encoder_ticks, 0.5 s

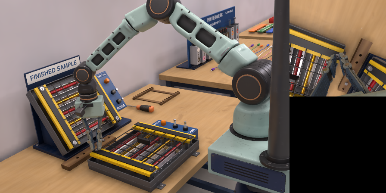R joints 4 52 26 85 -27 50 -97, 587 129 94, 0 0 -100, 79 61 0, 13. Torso joints 452. Base. Camera -316 909 714, 60 -72 -36, -79 -61 -8
2095,2637,2347,3010,1739,2615,948,13,452,0,0,2048

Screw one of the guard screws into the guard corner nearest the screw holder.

2101,2655,2362,3005,1714,2615,864,0,452,0,0,2048
